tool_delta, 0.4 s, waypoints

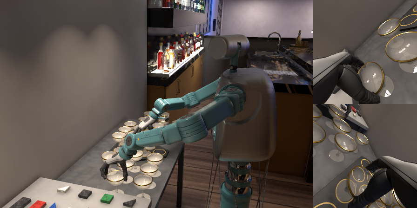R -63 674 1408, -2 100 3, -94 -1 -35, 92, tips 15 -7 125, 22 101 125, 4 100 126. L -179 685 1038, 0 100 -1, 96 -1 -28, 80, tips 15 0 124, 21 -96 125, 4 -94 125. Base. Camera 783, 0 31 95, 100 -1 0

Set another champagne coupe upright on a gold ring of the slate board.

R500500494500500500504t500498500i500501500m500503500 L500500495500500500485t500486501i499512501m500505500 B500500500
